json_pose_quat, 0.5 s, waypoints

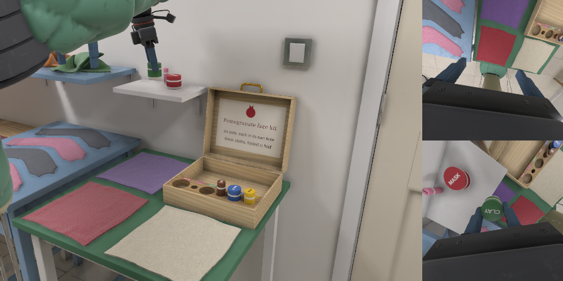R 801 85 1144, 13 -12 -98, -69 -72 0, 43. L 565 158 1184, 1 0 -100, 1 -100 0, 110. Base. Camera -117 -612 1337, 82 44 -37, 47 -88 1
{"right": {"position": [0.801, 0.085, 1.144], "rotation": [0.032, 0.924, -0.371, 0.083], "gripper": 0.043}, "left": {"position": [0.565, 0.158, 1.184], "rotation": [0.000, -1.000, -0.004, -0.003], "gripper": 0.110}, "base": [0.000, 0.000, 0.000]}

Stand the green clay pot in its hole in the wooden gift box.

{"right": {"position": [0.742, -0.022, 1.094], "rotation": [0.054, 0.782, -0.617, 0.069], "gripper": 0.037}}
